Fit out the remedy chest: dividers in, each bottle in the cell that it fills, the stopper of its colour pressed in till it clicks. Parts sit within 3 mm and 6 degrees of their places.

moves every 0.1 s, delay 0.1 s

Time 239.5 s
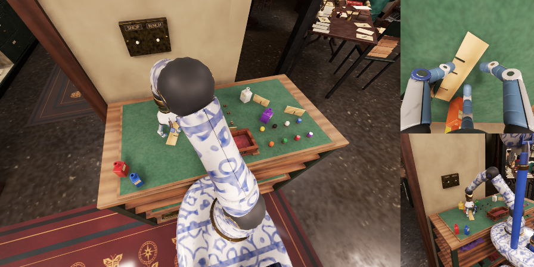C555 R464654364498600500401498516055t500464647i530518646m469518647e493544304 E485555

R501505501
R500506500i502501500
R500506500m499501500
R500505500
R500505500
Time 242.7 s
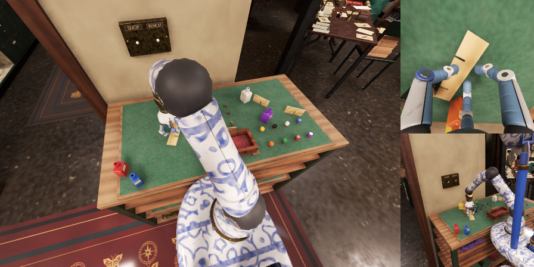C555 R464654364499600500401499516035t500473646i522513646m479512646e492544304 E485555

R502501501500499500500t500499499i500500499m500500499
R504502503t500491501i508505501m492505501
R504502503500499500500t500484500i516509501m484509501
Rt500485501i515509501m484509501
R501502500t500491500
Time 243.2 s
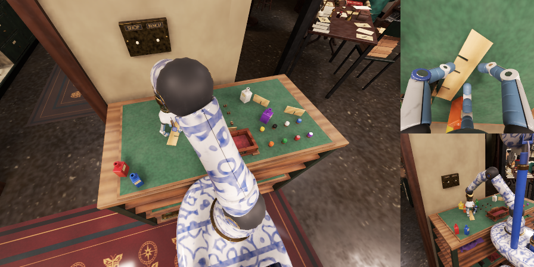C555 R466654365499600500401499514055t500463647i530518647m470517647e492544304 E485555

R500503500
R500503500i502501500
R500503500
R500504500
R500505500
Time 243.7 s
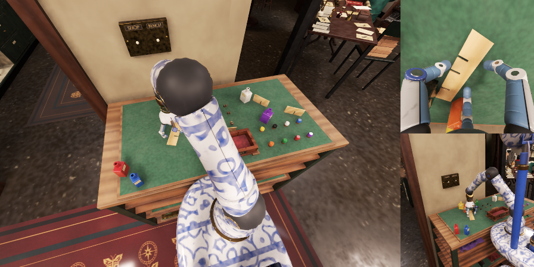C555 R465655365499600500401499514070t500457647i537522647m463521647e492545305 E485555

R501505500
R501505500
R500505500
R500505500
hold
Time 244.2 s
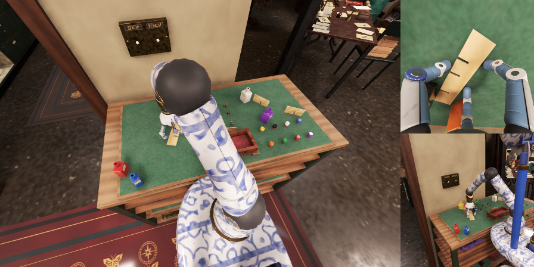C555 R466658365499600500401499514070t500457647i537522647m463521647e492545306 E485555

R500502500
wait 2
Rt500504500i496498500m504498500
Rt500505500i496497500
Ri496497500m504498500
Rt500505500i496497500m504498500
Rt500505500
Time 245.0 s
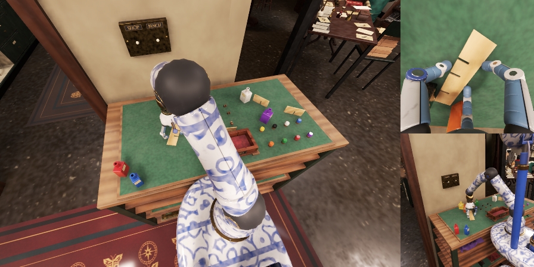C555 R466658365499600500401499514064t500458647i534519647m466520647e491546306 E485555

Rt500505500i498499500
Rt500504499i497498499m504498499
Rt500506498i494497498m506496498
Rt500506499i494497499
Rm504497499
